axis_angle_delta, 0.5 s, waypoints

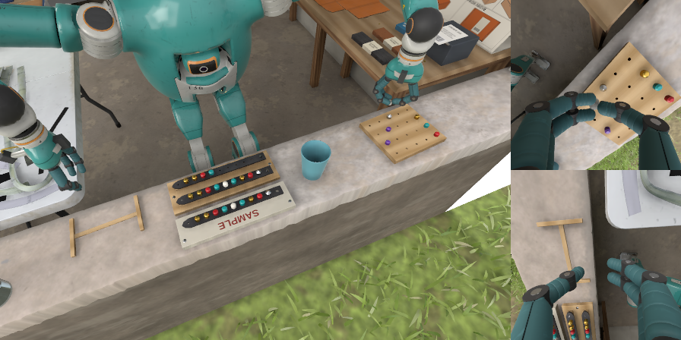R 381 -398 122, -1 1 -100, -100 0 1, 33, tips 0 -25 145, 12 24 146, -12 24 147. L 427 472 76, -1 1 -100, 74 67 0, 2, tips 0 11 130, 12 -8 131, -12 -8 131. Base. Camera 901 -101 679, -55 16 -82, 36 93 -5

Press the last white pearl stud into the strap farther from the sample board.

right gripper: 3.3; thumb: 0.0 -0.1 0.0; index: 0.0 -0.1 0.0; middle: 0.0 0.0 0.0
left position: -2.0 -18.4 2.1; rotation: -0.02 0.01 -1.00 28.3; gripper: 0.0; thumb: 0.0 -0.3 -0.1; index: 0.0 0.2 -0.1; middle: 0.0 0.2 -0.1
base: 0.0 0.0 0.0
